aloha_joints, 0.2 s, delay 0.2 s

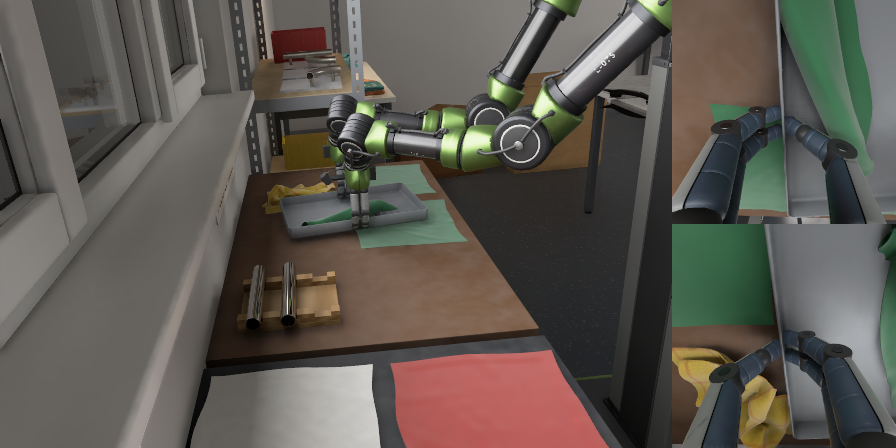R joints 10 21 79 -38 -87 -110, 597 -384 829, 0 0 -100, -12 99 0, 0, tips 0 -9 144, 12 5 146, -12 6 146. L joints -33 33 60 35 -71 117, 575 -170 831, 1 -1 -100, 0 -100 1, 0, tips 0 7 144, 12 -9 146, -12 -6 146. Torso joints 626. Base. Camera 669 1107 1370, -3 -92 -39, -100 6 -7
[-0.575, 0.581, 1.041, 0.608, -1.238, 2.050, 0.00, 0.000, 0.007, 0.144, 0.012, -0.009, 0.146, -0.012, -0.006, 0.146, 0.181, 0.367, 1.383, -0.658, -1.516, -1.916, 0.00, 0.000, -0.009, 0.144, 0.012, 0.005, 0.146, -0.012, 0.006, 0.146, 0.626, 0.000, 0.000, 0.000]

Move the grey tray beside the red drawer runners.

[-0.573, 0.586, 1.063, 0.606, -1.268, 2.070, 0.00, 0.000, -0.013, 0.132, 0.012, 0.008, 0.138, -0.012, 0.008, 0.139, 0.181, 0.364, 1.419, -0.659, -1.541, -1.936, 0.00, 0.000, 0.011, 0.133, 0.012, -0.011, 0.138, -0.012, -0.010, 0.138, 0.626, 0.000, 0.000, 0.000]
